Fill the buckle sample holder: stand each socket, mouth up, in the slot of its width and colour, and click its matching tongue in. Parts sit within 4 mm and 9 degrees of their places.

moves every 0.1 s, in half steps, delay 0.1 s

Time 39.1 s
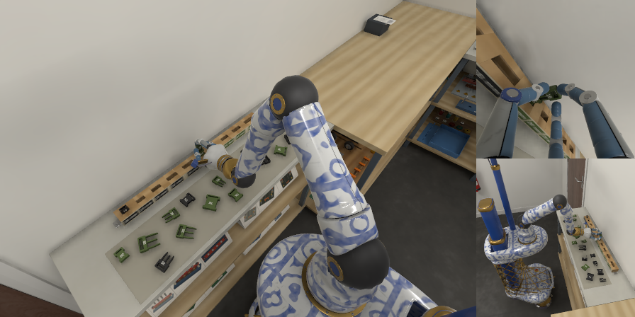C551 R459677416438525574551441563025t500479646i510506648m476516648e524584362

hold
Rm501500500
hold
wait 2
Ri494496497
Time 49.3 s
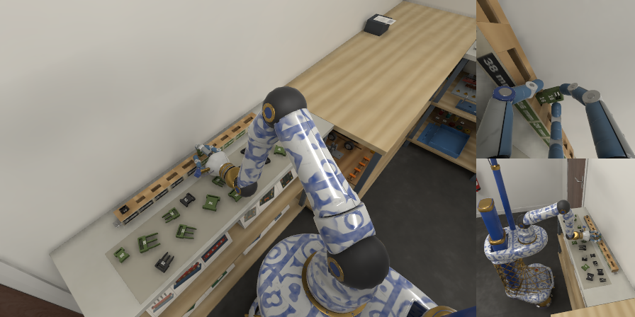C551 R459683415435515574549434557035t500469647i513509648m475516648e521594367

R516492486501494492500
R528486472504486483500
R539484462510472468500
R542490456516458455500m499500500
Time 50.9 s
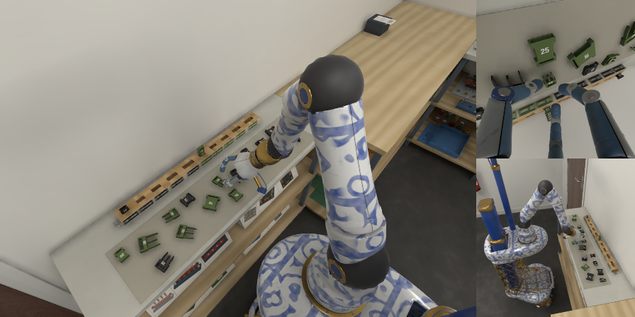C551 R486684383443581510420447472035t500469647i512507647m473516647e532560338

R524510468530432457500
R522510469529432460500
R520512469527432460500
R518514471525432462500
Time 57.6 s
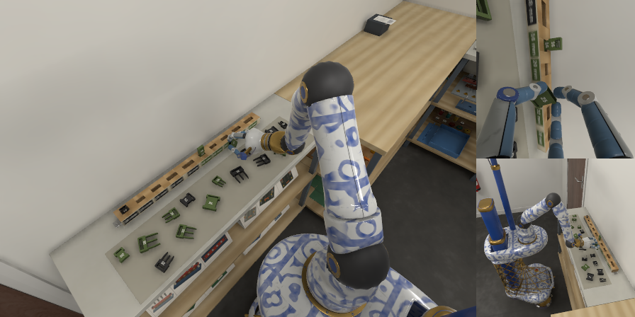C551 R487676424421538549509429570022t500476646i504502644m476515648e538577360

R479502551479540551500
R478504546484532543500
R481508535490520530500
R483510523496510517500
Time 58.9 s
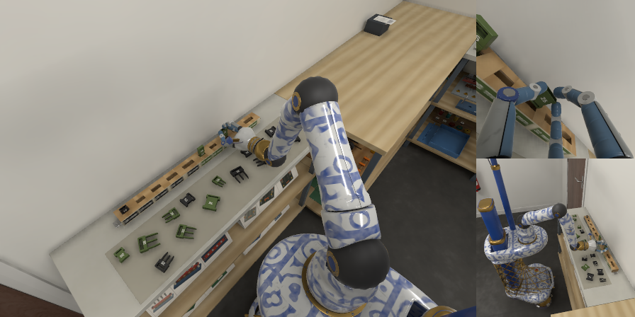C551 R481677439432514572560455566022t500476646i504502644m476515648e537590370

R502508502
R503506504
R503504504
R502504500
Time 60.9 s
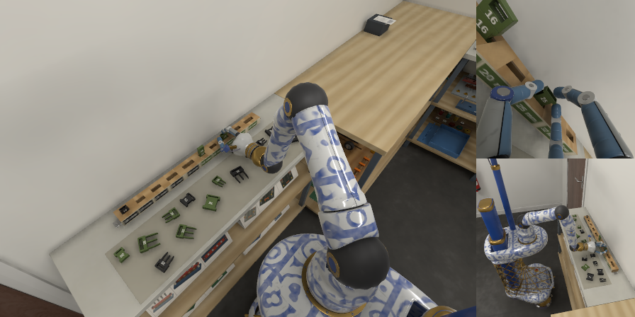C551 R481682438434514574558446562030t500469646i504502644m472518648e534595372

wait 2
R511492476496500499500
R517484451486502498500
R507482420463504497500
R487486399441508498500
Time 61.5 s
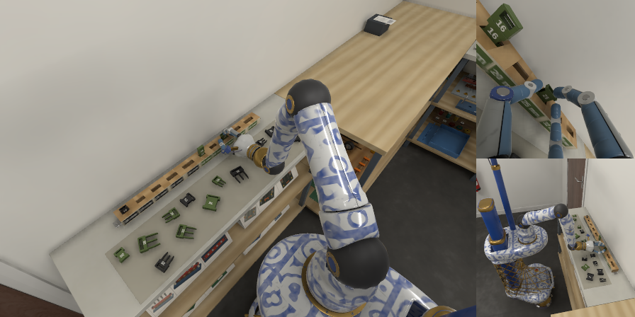C551 R483681432435520573558451565030t500468646i504502644m472516647e535586367

R468492387425514501500
R454498387419520501500
R444502391417528502500
R439502396419536501500
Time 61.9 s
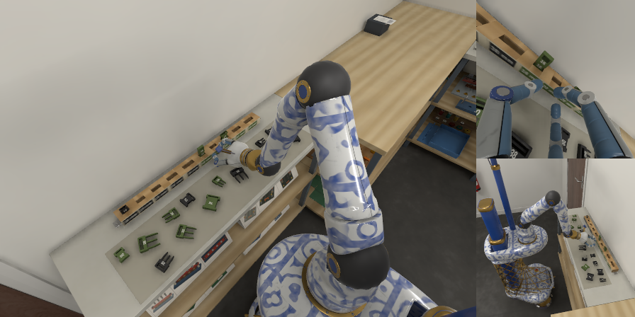C551 R475680409442554560567490574030t500468646i504502644m472516647e535568351

R435504400423542499500
R436506406427544496500
R439508414435546495500
R445508425441546494500
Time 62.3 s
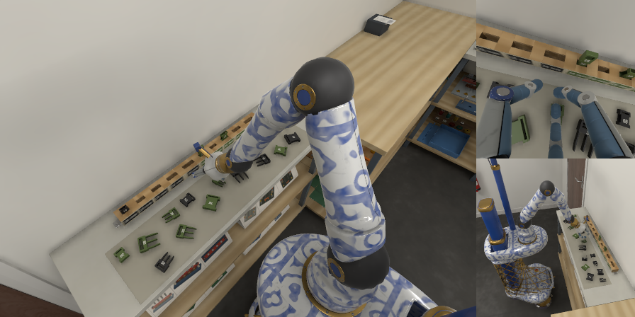C551 R463683388456581539585523546030t500468646i504502644m472516647e524563337

R446506433446546492500e407508414
R451506438450548489500e410520420
R455510442453552484500e414532436
R456512444455552480500
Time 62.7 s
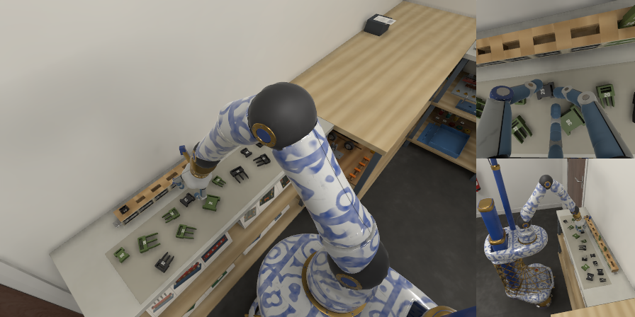C551 R453685375469593520595529510030t500468646i504502644m472516647e510564324

R461516451458548478500
R468518458465542479500
R478522471475530483500
R487522482484518490500
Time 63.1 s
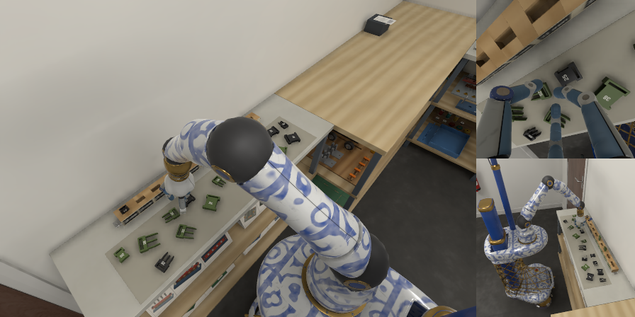C551 R444688363487599497594511467030t500468646i504502644m472516647e494575318

R495514491493508495500
hold
R500500500
hold
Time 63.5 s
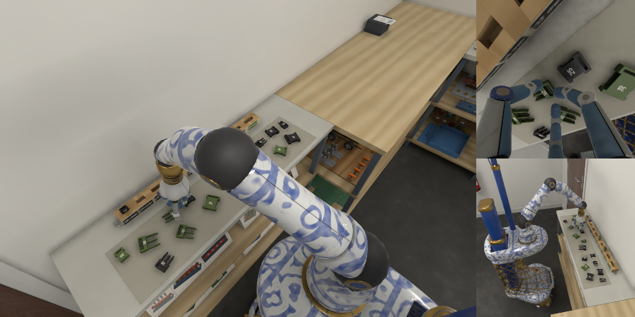C551 R443691361491599493592506461030t500468646i504502644m472516647e492577318

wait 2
R500502500
R498508500
R498510500
R500512500
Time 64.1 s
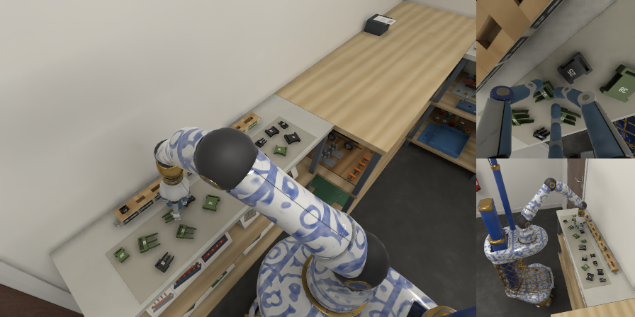C551 R443692361491599493592506461030t500468646i504502644m472516647e491578319

R500510500
R500510500
R500510500
R500510500
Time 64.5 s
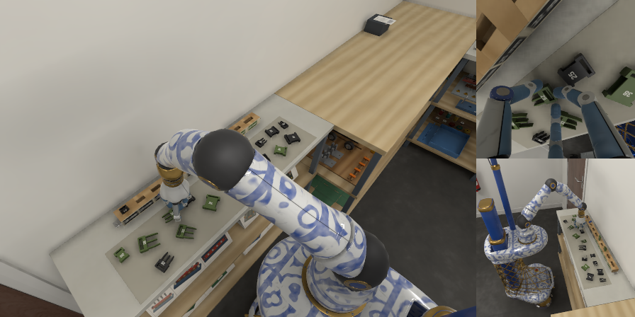C551 R443694361491599493592506461030t500468646i504502644m472516647e491579319

R500506500
hold
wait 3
Rt500505501m504497500
hold
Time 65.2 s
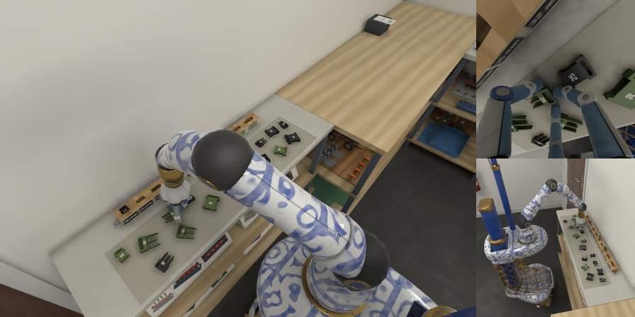C551 R443695361491599493592506461030t500468646i504502644m472516647e490580319

Rt500505500m504497500
Rt500504499m504497499
Rt500506499m505497499
Rt500508498m506497498
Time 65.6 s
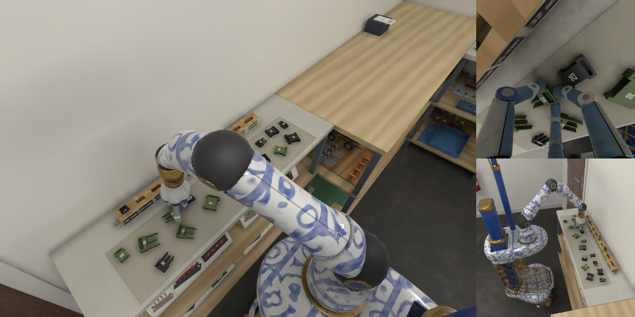C551 R443695361491599493592506461024t500473647i504502644m475514647e490580319

Rt500508498m506496498
Rt500508498m505494498
Rm504492498
Rt500506497
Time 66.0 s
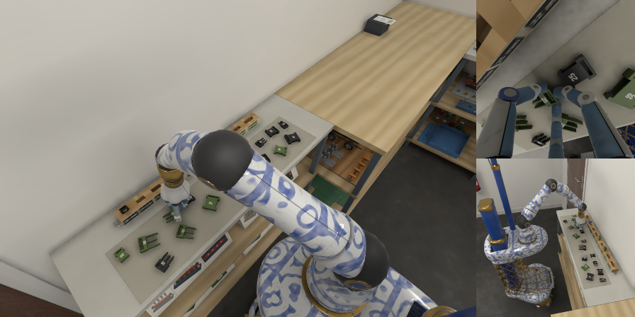C551 R443695361491599493592506461022t500476647i504502644m476516647e490580319

hold
hold
R505480507503500506500
R513458518507496509500
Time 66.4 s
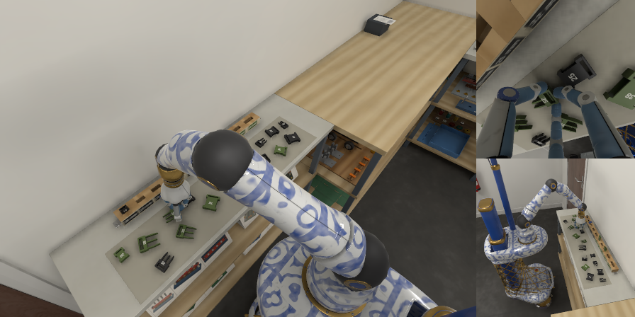C551 R443695361490599493592506461022t500476646i504502644m476516647e490580319

R528444538524480515500
R542446557541462516500
R550452568553452515500
R553460573558448510500
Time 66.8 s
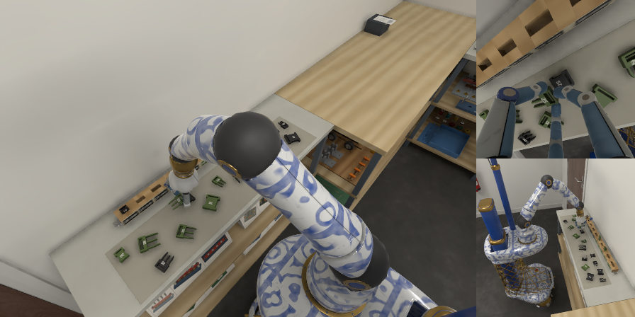C551 R450684371479597511596523482022t500476646i504502644m475515648e500570318

R551466574561446505500
R554470579563446501500
R556474581562448497500
R557476585564450497500e563490560
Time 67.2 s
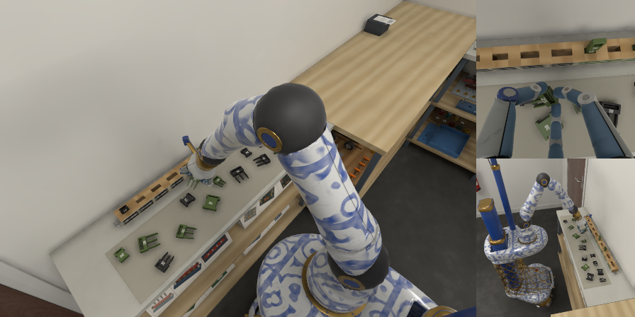C551 R462676391465582545591520536022t500476646i504502644m475515648e518560325

R555476587566452497500e547502558
R551478590568454496500e531514558
R552480596570458496500
R553484600568462498500
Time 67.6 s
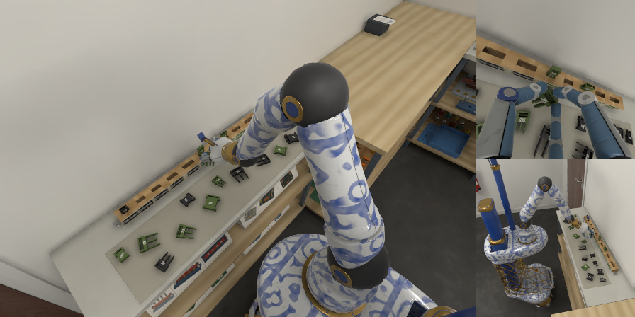C551 R473670410449557565574490566022t500476646i504502644m475515648e525562337

R547488600569466500500
R540492597567472502500
R527498587557478506500
R517502574548484507500
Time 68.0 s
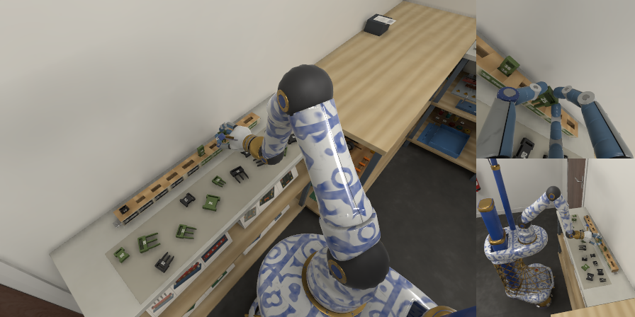C551 R481667430434524571559458569022t500476646i504502644m475515648e526576355

R504508554529492506500
R495510537515498504500
R495506519506500501500
hold
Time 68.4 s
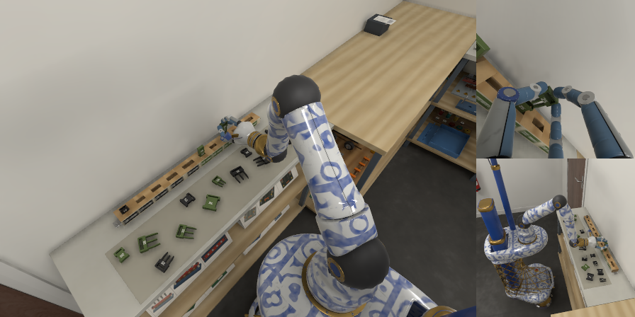C551 R481668438431512571558450565022t500476646i504502644m475515648e525585362

R500502500
hold
hold
hold
R498500500502502498500
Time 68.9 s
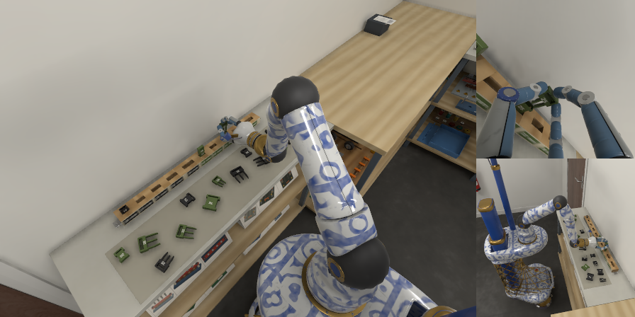C551 R481669438431512571558450564022t500476646i504502644m475515648e525585363

R496504501505504495500
R494508499505502493500
R496510499
R500508500
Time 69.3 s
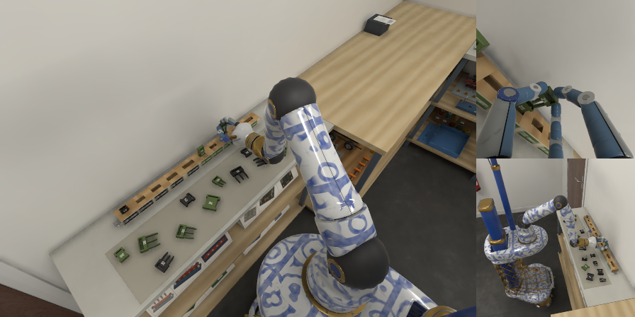C551 R480670438433513573557446562022t500476646i504502644m475515648e523586362

R500510500
R500512500
R500512500
R500510500
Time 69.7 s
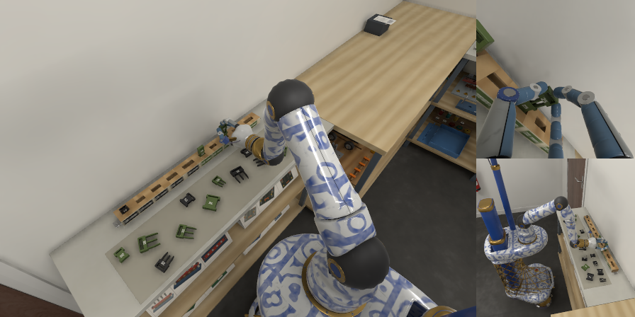C551 R480672438433513573557446562022t500476646i504502644m475515648e523588364

R500510500
R500510500
R500512500
R500512500e490512503
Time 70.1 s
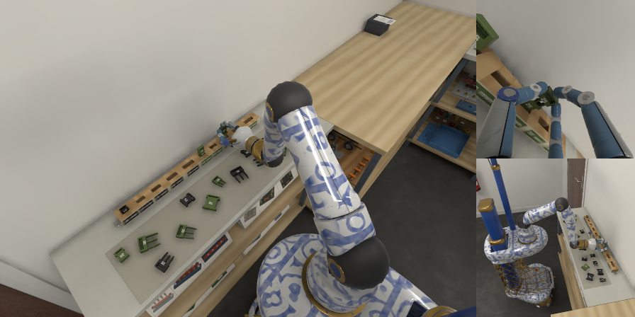C551 R480675438433513573557446562022t500476646i504502644m475515648e523590365

R500512500
R500510498
R500510500
R500508500
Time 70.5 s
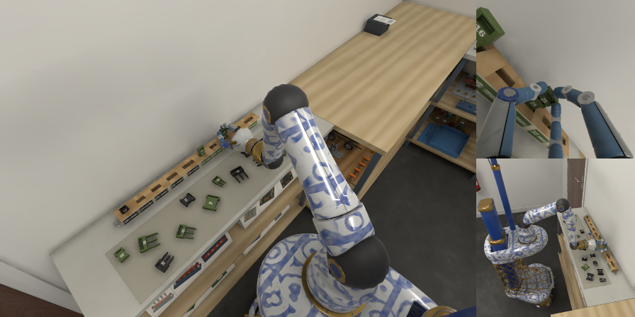C551 R480677438433513573557446562022t500476646i504502644m475515648e521592365

R500506500
R502508500
R500508500
R500508500
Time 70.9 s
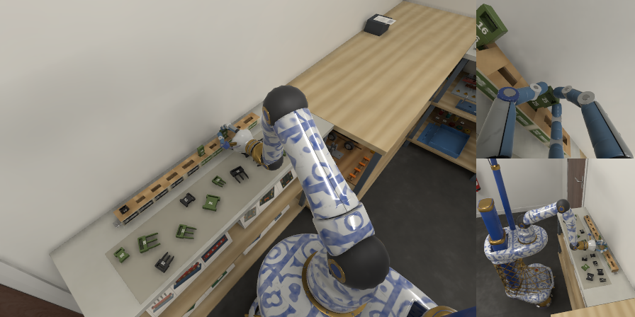C551 R480678438433513573557446562022t500477646i504502644m476517648e521593366

R500508500
R500500500500500500500
hold
hold
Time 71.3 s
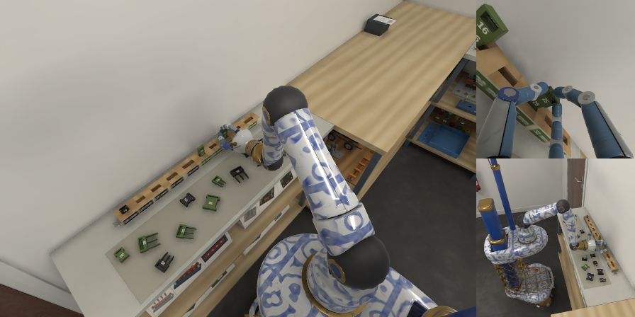C551 R480678438433512573557446562022t500477646i504502644m476517648e521593366

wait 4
R500500500
hold
hold
Rt500495500i498499499m496502500
Rt500497499
Rt500497499
Rt500495500i498499498m496502500
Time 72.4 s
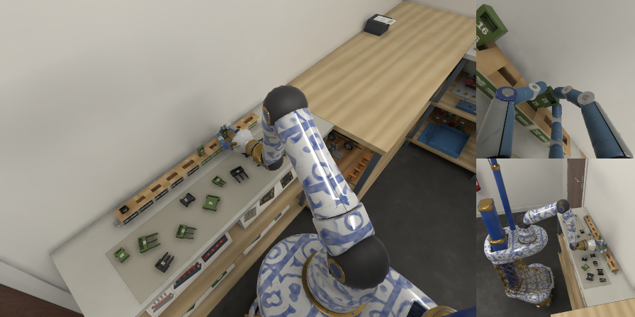C551 R480678438433512573557446562026t500474645i504502644m473518648e521593366

Rt500493501i497499498m498501500
Rt500493501i497498498
Ri496498497
Ri496497497
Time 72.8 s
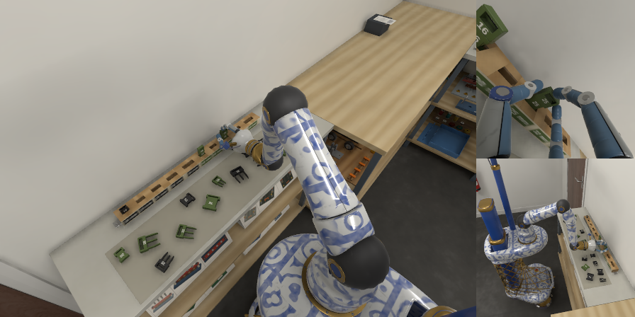C551 R480678438433512573557446562031t500468646i503502643m471519648e521593366

Ri496497497
Ri496497497
hold
Ri496497498
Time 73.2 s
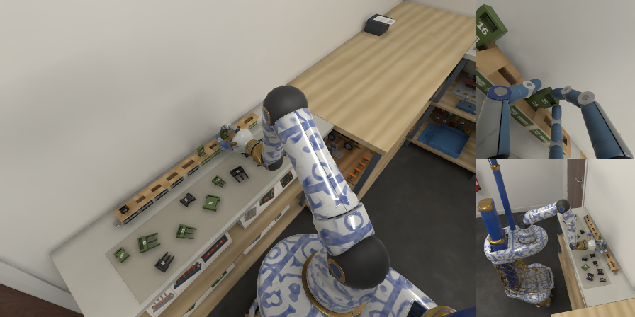C551 R480678438433512573557446562032t500466646i502501642m471519648e521593366

R504500499498502498500i497497499
R520492487495506493500
R537486476492508483500i497498499
R553488474485510464500i497500499
